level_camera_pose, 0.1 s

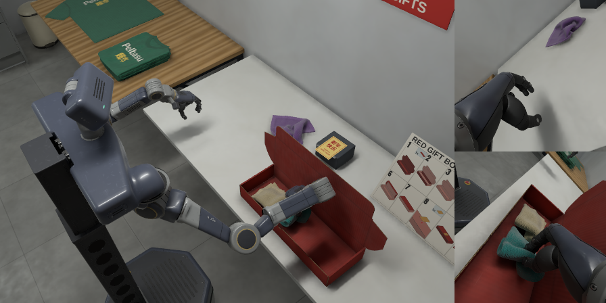R 157 1313 872, 5 100 -7, -58 8 81, 5, tips 14 32 126, 24 52 126, 6 53 126, -10 43 56, -22 42 51. L -249 1238 1353, 7 100 5, -81 9 -58, 50, tips 15 -14 124, 24 -79 125, 6 -79 125, -10 -40 66, -22 -40 59. Base. Camera 1382, -5 74 67, 100 7 0
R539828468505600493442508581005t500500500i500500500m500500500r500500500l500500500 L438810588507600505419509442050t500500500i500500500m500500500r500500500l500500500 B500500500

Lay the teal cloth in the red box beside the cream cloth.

R544834461508599488442514581000t502522493i497490496m500491495 Lm500500499l501500499
